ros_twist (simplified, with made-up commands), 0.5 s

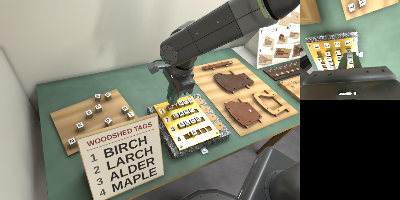R 490 -37 85, 1 0 -100, 89 -46 1, 17. Base. Camera 300 381 554, 37 -57 -74, -76 -64 10

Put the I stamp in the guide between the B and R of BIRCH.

twist: {linear: {x: -0.018, y: -0.023, z: -0.010}, angular: {x: 0.01, y: 0.00, z: 0.05}}
gripper: {position: 0.000}
cmd_vel: {linear: {x: 0.000, y: 0.000}, angular: {z: 0.000}}
